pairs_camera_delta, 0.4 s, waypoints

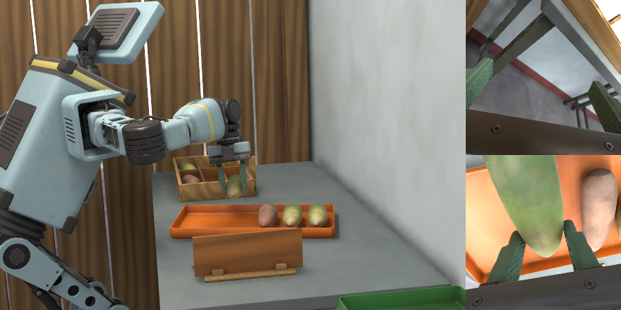R 4 90 1910, 13 99 2, 99 -13 -9, 45. L -508 85 2525, 97 25 -5, 4 -37 -93, 110. Base. Camera 585, -5 -98 -21

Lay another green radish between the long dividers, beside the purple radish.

R: position x=-30 y=-43 z=+140 rotation rx=+5.6 ry=-5.1 rz=-6.4 grip=-10 | L: position x=+0 y=+0 z=+0 | base forward=+0 left=+0 turn_left=+0.0
